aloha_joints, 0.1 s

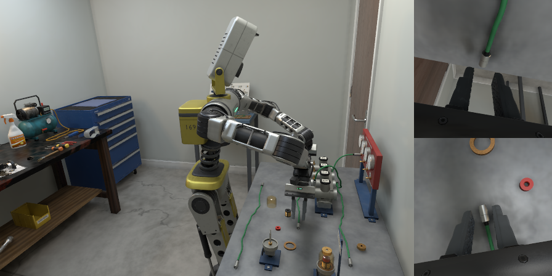R joints 81 24 -119 99 74 -89 -2, 370 -191 46, -6 -49 -87, -99 12 0, 26. L joints 56 51 -83 96 44 -93 -48, 432 357 46, 6 50 -86, -99 13 0, 26. Torso joints 475. Base. Camera 306 -1204 725, -25 91 -32, 97 24 -7
[0.978, 0.891, -1.445, 1.675, 0.762, -1.629, -0.830, 0.24, 1.420, 0.421, -2.077, 1.729, 1.292, -1.560, -0.036, 0.24, 0.475, 0.000, 0.000, 0.000]

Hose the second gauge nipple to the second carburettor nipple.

[0.942, 0.864, -1.457, 1.617, 0.737, -1.578, -0.824, 0.24, 1.369, 0.399, -2.092, 1.668, 1.259, -1.527, -0.045, 0.24, 0.475, 0.000, 0.000, 0.000]
